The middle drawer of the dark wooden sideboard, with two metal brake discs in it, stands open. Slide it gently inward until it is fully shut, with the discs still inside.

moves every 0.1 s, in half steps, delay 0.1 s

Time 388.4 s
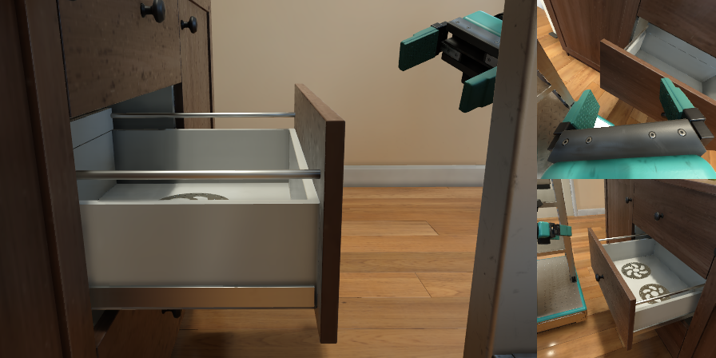C515 R546506390412533466454459579094e590440449

hold
R500504500
R500514500e500514500
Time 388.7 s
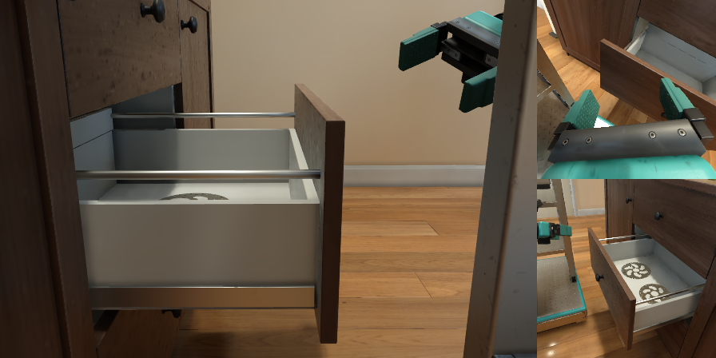C515 R546506390412533466454459579094e590440449

R500528500e500528500
R500542500e500542500
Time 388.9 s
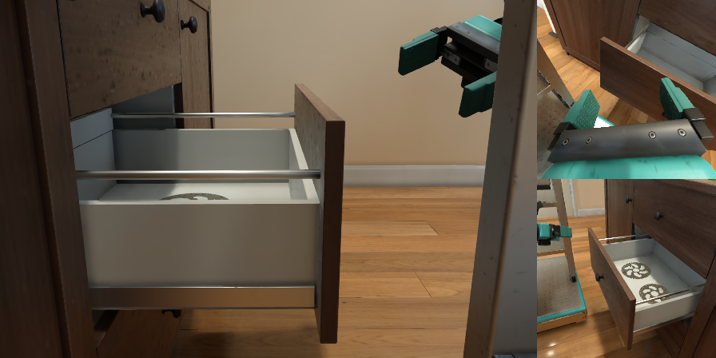C515 R546508390412533466454459579094e590441449

R500552500e500552500
R500552500e500550500
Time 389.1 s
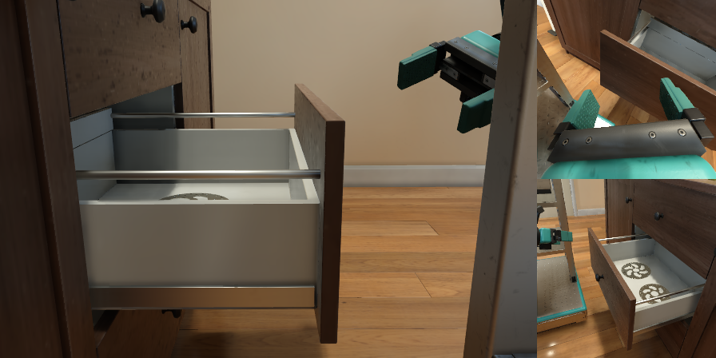C515 R546513390412533466454459579094e590446449

R500542500e500542500
R500536500e500536500
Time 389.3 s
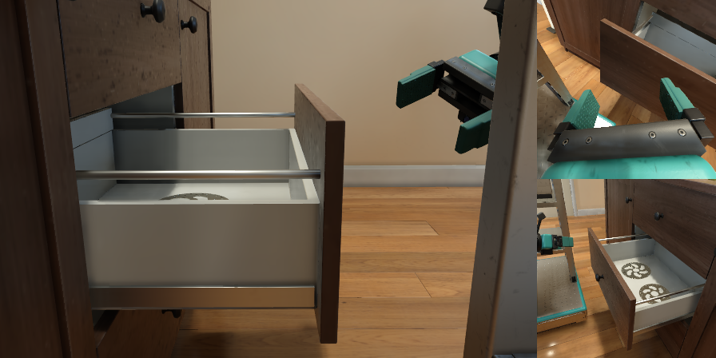C515 R546519390412533466454459579094e591451449

R500534500e500534500
R500536500e500536500
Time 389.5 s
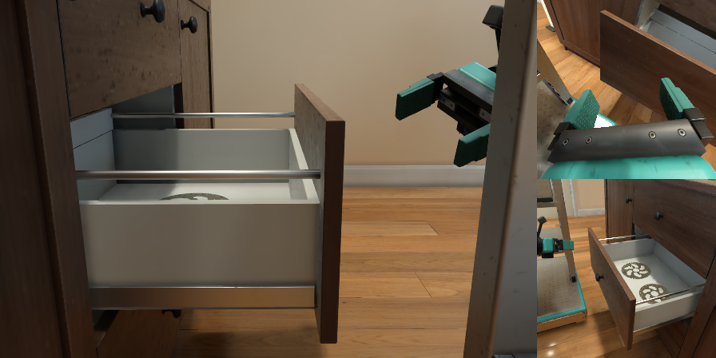C515 R546522390412533466454459579094e591455449

R500536500e500536500
R500538500e500538500
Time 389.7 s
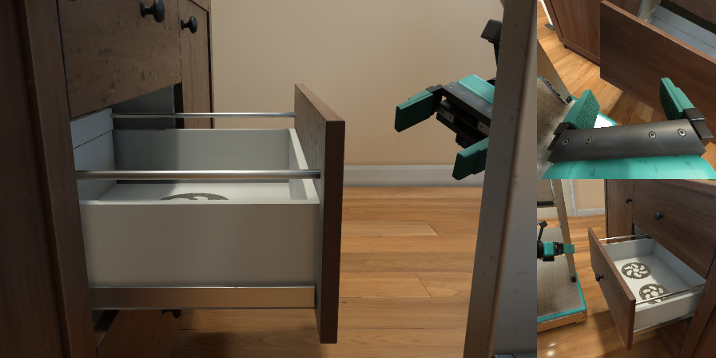C515 R546526390412533466454459579094e591459449

R500536500e500536500
R500534500e500536500
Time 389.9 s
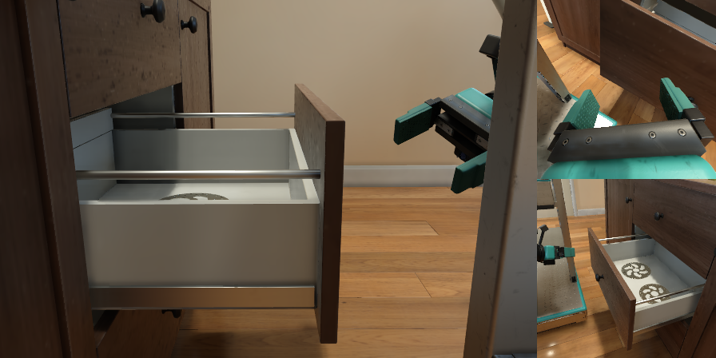C515 R546530390412533466454459579094e591463449

R500538500e500538500
R500536500e500536500
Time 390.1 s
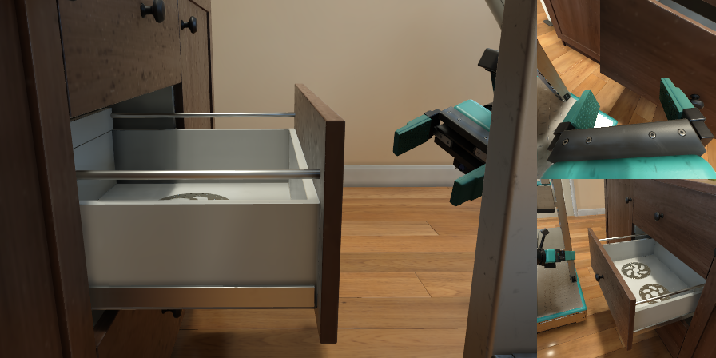C515 R546534390412533466454459579094e591467449

R500524500e498526501
R500510500
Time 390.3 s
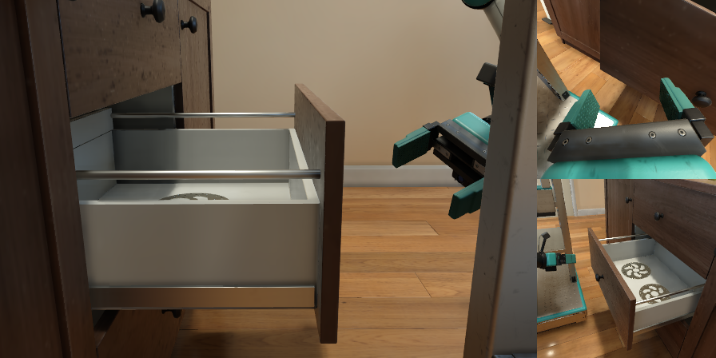C515 R546538390412533466454459579094e591471449

hold
hold
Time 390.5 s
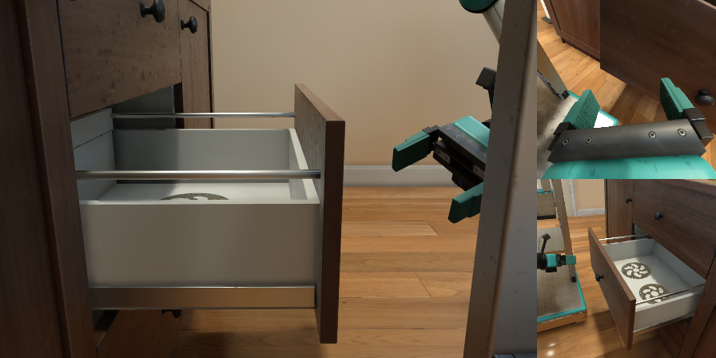C515 R546538390412533466454459579094e590473450

hold
hold
R497502510507496495460
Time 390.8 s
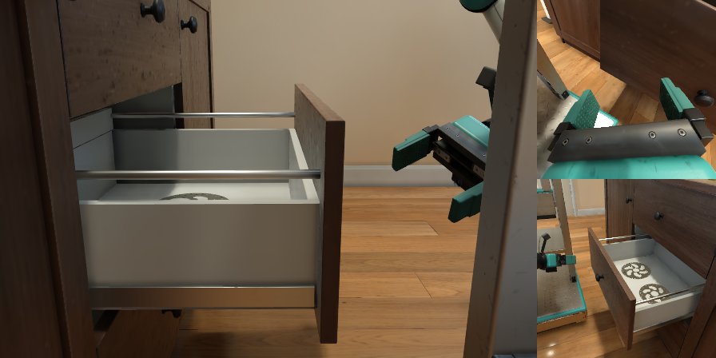C515 R546538390412533466454459579094e590472449

R491504519513494491460
R488508528522490487460
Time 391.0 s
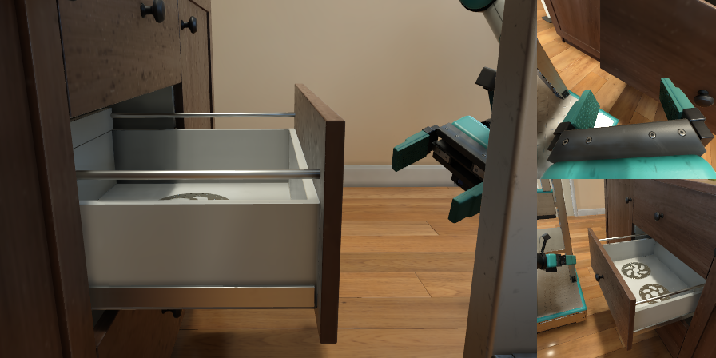C515 R546539391413535466453458578088e590471449

R488510535527486483460
R487510541529484482460
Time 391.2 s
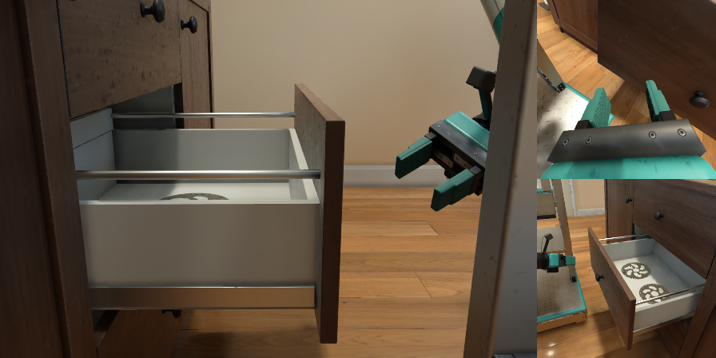C515 R545539394415541466449455573048e588464449

R487510541529486482472
R487510541531486481500
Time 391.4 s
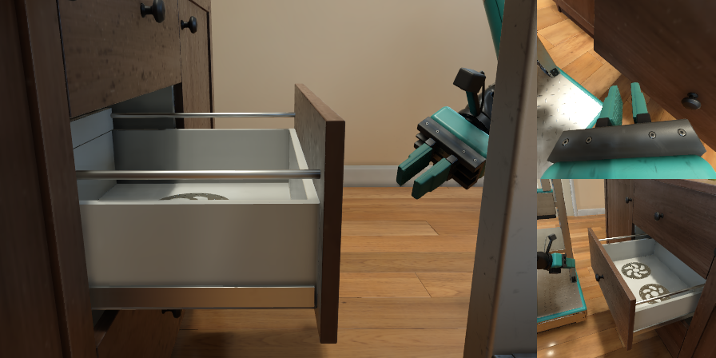C515 R544540398420550466442451565007e585454446

R486510542531486481500
R487510544529486479500
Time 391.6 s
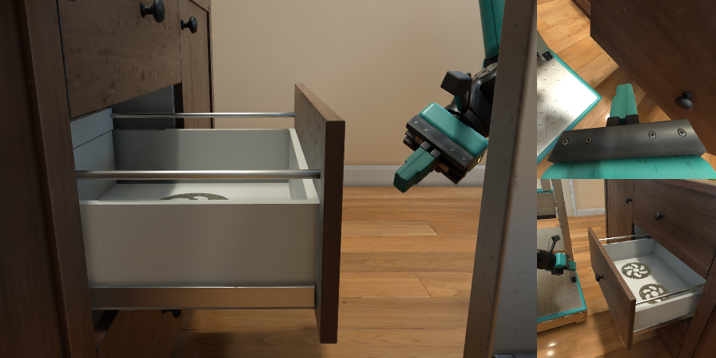C515 R542541402426559468435448556000e583446443

R487508544529486479500
R487508541529486482500
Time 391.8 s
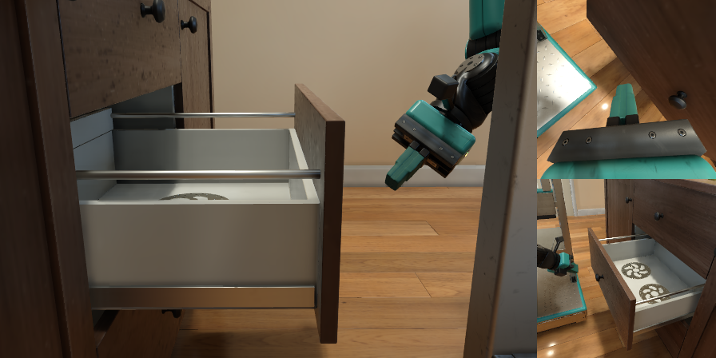C515 R541543407432567471429448547000e580439439

R487510541529486482500
R486508542531486481500
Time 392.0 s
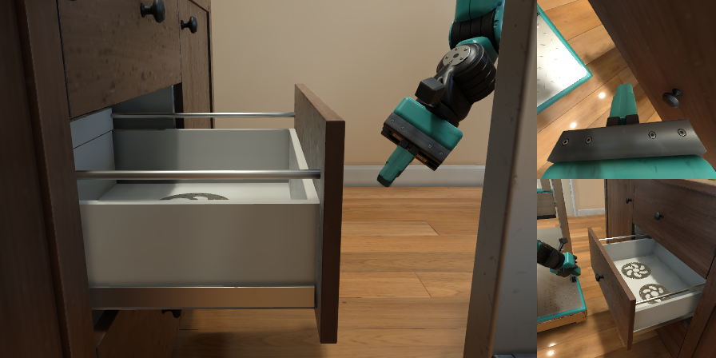C515 R539543412438574475423448537000e578433435

R484506543531486481500
R484508543531486481500
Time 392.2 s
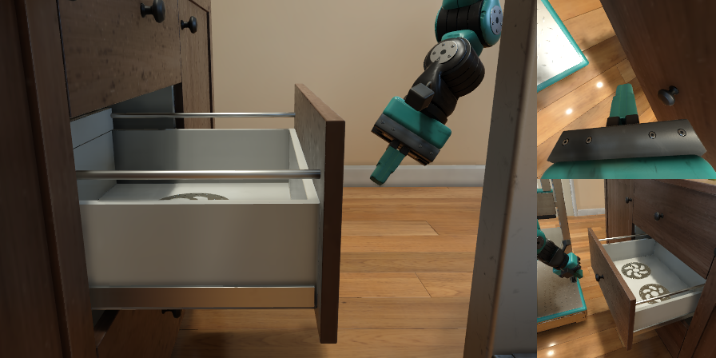C515 R538544416444581481418450527000e575429431

R483508539528486480500
R483504534525488483500
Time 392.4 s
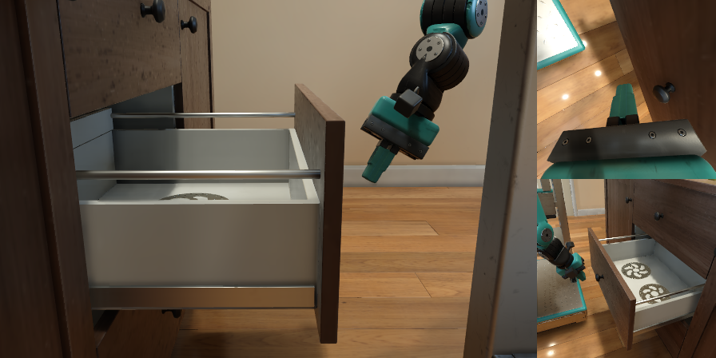C515 R536545421451586487413453518000e573427427

R482504527522490487500
R484502519518492490500
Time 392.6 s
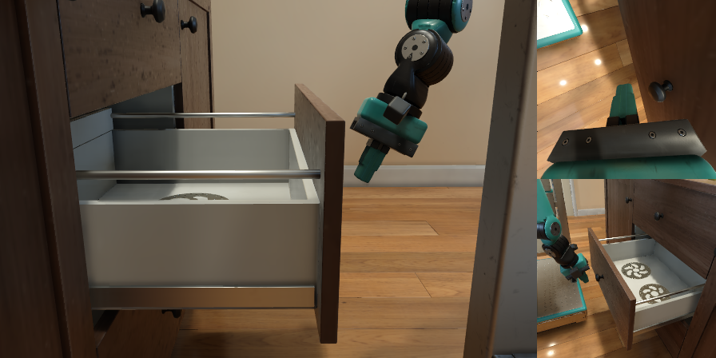C515 R534546424457590493410458509000e570425423

R486502512513496494500
R495500506507498495500
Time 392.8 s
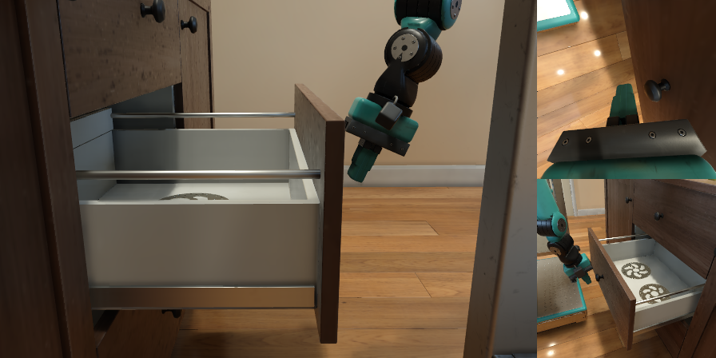C515 R532546427461592498408461503000e568425421

hold
R500500500
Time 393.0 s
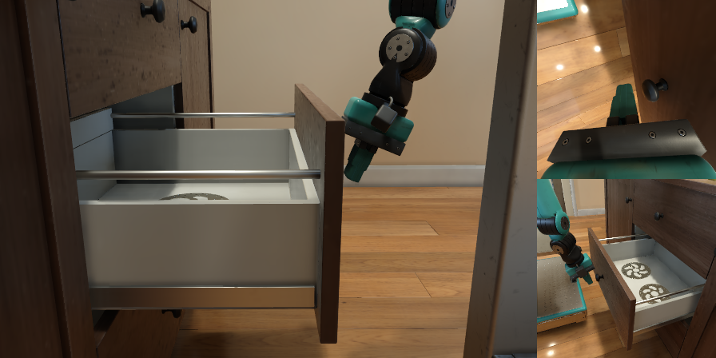C515 R531546427462593501407462502000e568424419

hold
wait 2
R490500500
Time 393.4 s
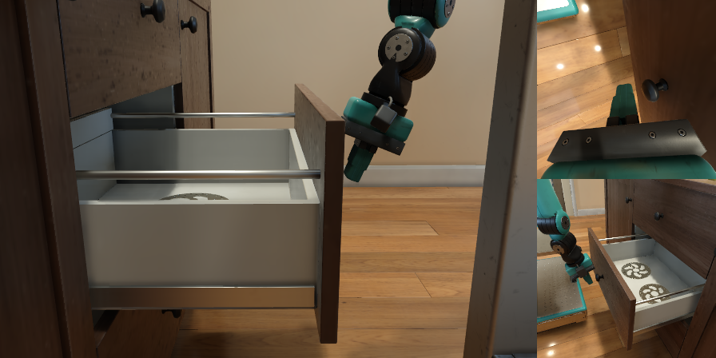C515 R531546427463593501407463502000e567424419

R481500501
R474500501
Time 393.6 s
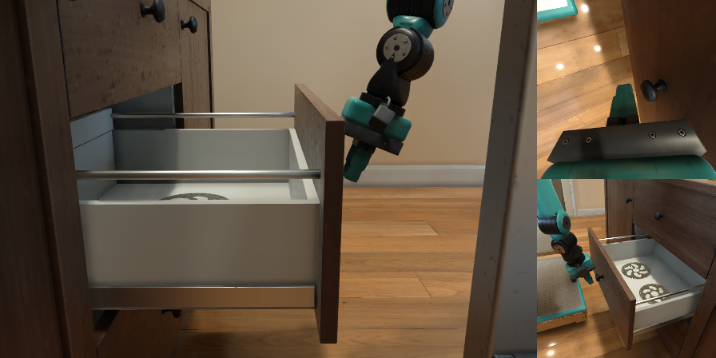C515 R530546427463593501407462502000e567425419

R468500500500500503500
R460500499
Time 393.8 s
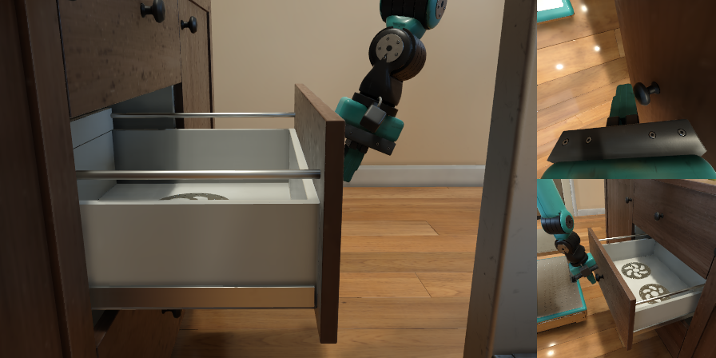C515 R527546428463593501407463502000e566425418

R444502500501500504500
R425502501
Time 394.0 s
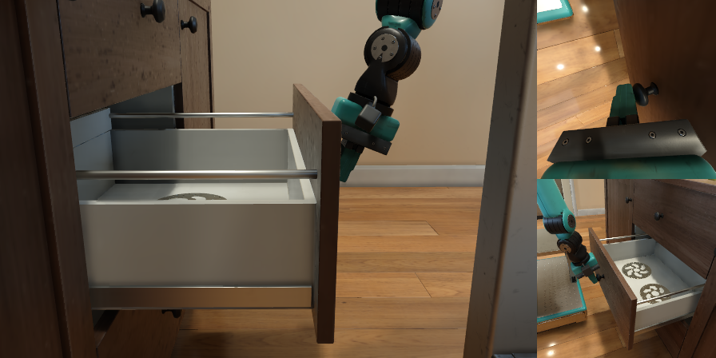C515 R525546428463593500407463502000e566425418

R418502502500500507500
R417502500501500509500
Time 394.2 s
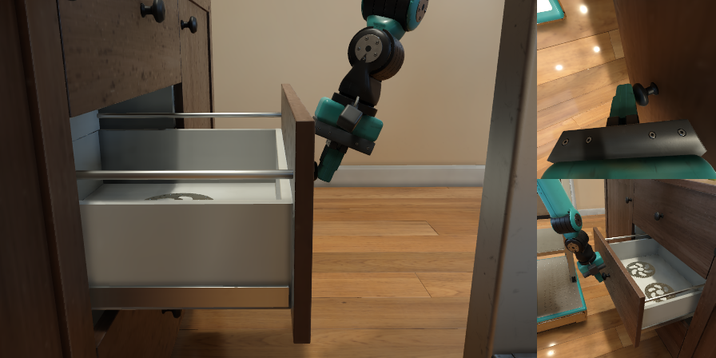C515 R519546428463593500407463502000e564427416

R417502500
R420502500502500506500
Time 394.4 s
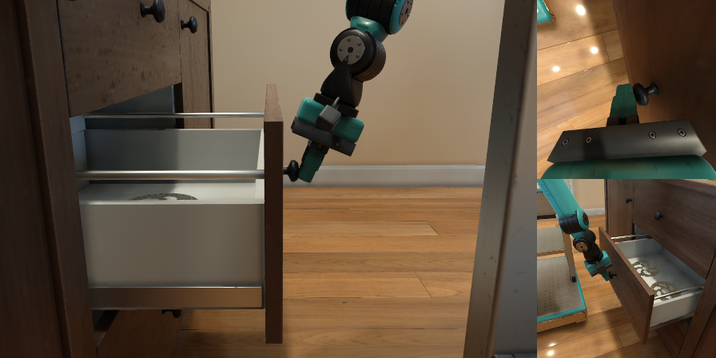C515 R511546428461592500408461502000e561429414

R420502500503500508500
R420502500
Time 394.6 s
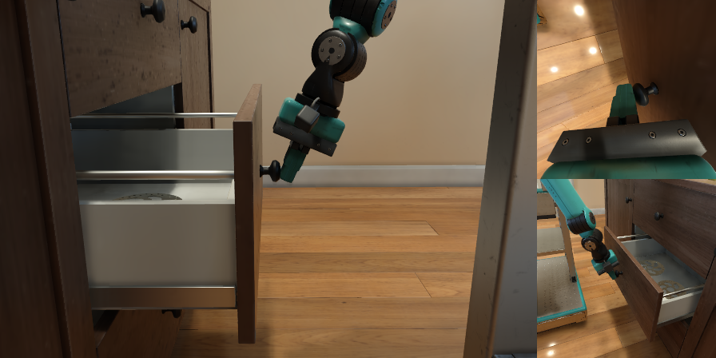C515 R504546428461592500408461502000e559432413

R420502500501500509500
R420502500
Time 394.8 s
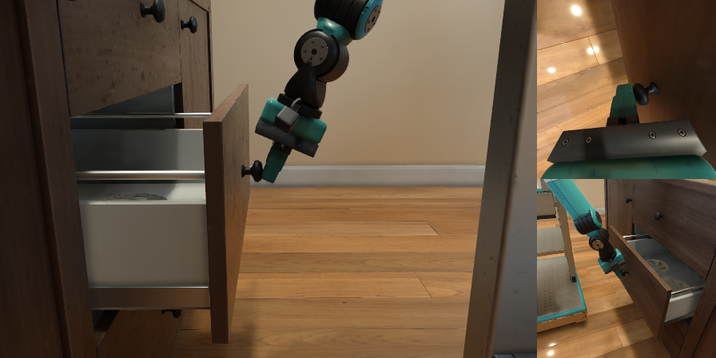C515 R497546428459591500409460502000e557435411

R420502500502500506500
R420502500502500506500
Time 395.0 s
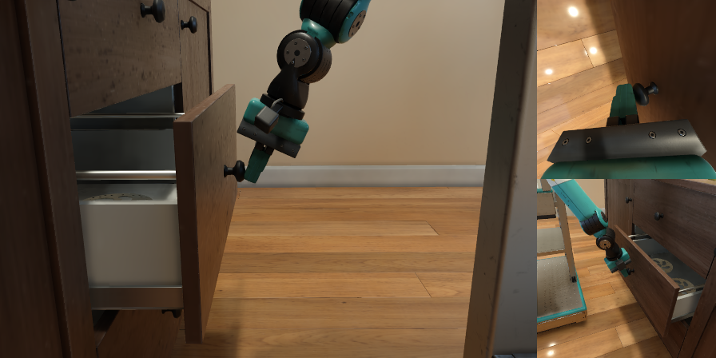C515 R490546428458591500409458502000e555438410

R422502501503500508500
R424502500
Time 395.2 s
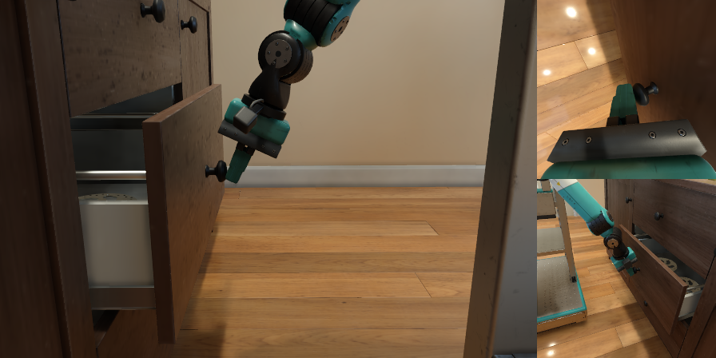C515 R484546428458591500409458502000e553442409

R427502500502500506500
R436502499502500506500
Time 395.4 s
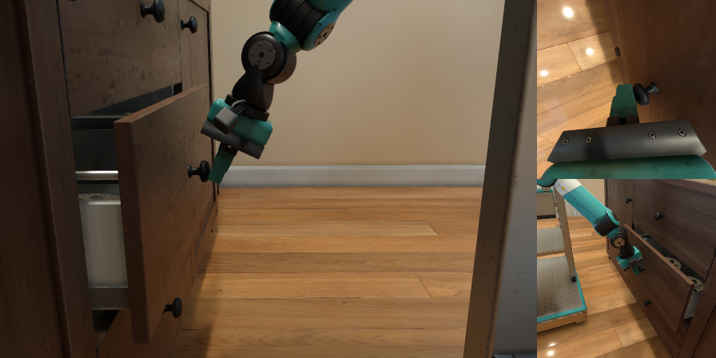C515 R477546428457590500410457502000e551446408

R444502500502500506500
R456502499502500506500
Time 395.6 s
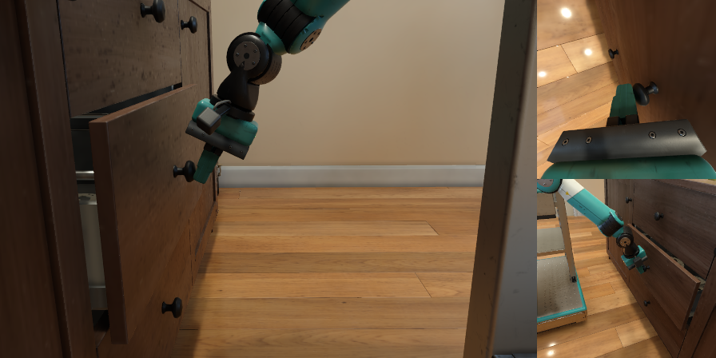C515 R472546428456590500410456502000e550451407

R461502500502500506500
R466502500
